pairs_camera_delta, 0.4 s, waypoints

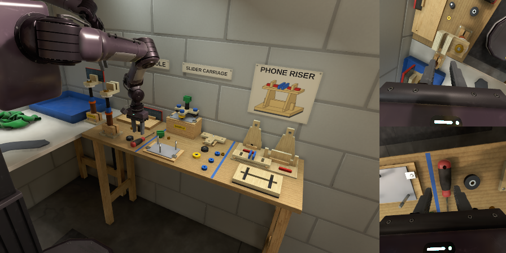R -278 25 1198, -5 90 44, -88 -24 40, 43. L -453 -316 1174, -1 77 64, -15 63 -76, 28. Base. Camera 649, 5 -90 -44

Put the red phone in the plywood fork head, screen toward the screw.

R: position x=+42 y=-11 z=-70 rotation rx=-0.2 ry=+0.0 rz=+0.1 | L: position x=-3 y=+37 z=+26 rotation rx=+5.2 ry=+6.9 rz=+2.3 | base forward=+0 left=+0 turn_left=+0.0
